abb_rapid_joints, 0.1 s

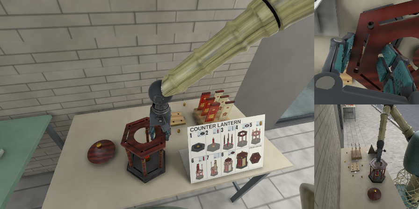R joints 140 19 40 130 -60 -44 82, 524 -38 252, 0 0 -100, 9 100 0, 53. Torso joints 681. Base. Head -3 40. Camera 135 -5 759, 76 -4 -65, -5 -100 0
MoveAbsJ [140.2,19.0,40.3,129.9,-60.4,-44.2,81.9], vmax, fine, tool0;
g_MoveTo 53.4;
Set_torso [681.1];
Set_base [0.0,0.0,0.0];
Set_head [-3.0,40.3];

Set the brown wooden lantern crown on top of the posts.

MoveAbsJ [139.3,18.8,39.8,130.1,-61.7,-43.0,82.1], vmax, fine, tool0;
g_MoveTo 43.6;
Set_base [0.3,0.0,0.0];
